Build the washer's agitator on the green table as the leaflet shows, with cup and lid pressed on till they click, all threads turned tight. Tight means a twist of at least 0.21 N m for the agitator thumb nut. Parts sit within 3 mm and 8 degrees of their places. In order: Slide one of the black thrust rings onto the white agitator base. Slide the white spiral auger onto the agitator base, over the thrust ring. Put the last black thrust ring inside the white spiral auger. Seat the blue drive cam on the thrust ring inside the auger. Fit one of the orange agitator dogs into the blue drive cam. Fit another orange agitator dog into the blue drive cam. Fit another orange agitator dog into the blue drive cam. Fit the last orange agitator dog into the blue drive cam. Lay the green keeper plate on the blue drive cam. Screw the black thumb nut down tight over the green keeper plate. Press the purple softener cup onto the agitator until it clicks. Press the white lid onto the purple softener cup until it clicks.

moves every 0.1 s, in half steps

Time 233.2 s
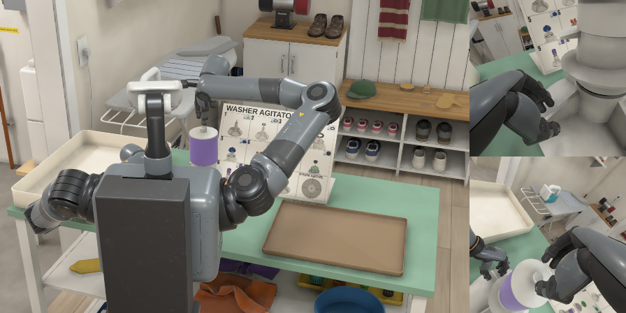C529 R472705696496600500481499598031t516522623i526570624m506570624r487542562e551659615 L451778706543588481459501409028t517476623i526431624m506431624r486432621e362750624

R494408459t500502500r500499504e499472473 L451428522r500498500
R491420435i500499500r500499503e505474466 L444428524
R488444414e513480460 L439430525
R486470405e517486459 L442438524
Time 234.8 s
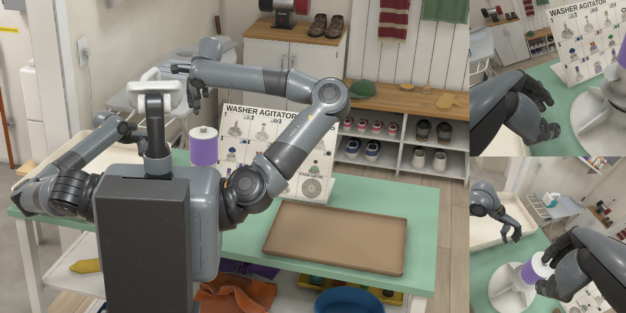C529 R468687669496600500481499598029t516524623i526569624m506570624r487540566e555653601 L431755715543588481459501409030t517477623i526430624m506430624r485430621e355738628

hold
hold
hold
hold
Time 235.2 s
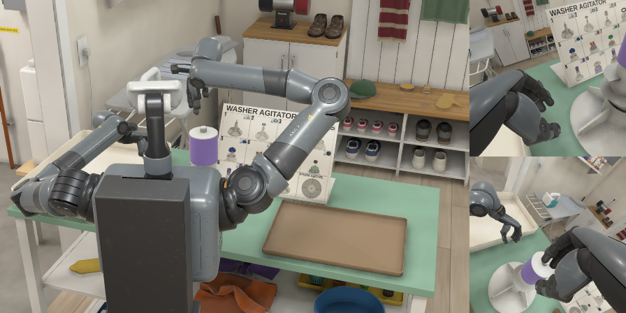C529 R468687669496600500481499598029t516524623i526569624m506570624r487540566e555653601 L431755715543588481459501409030t517477623i526430624m506430624r485430621e355738628

done
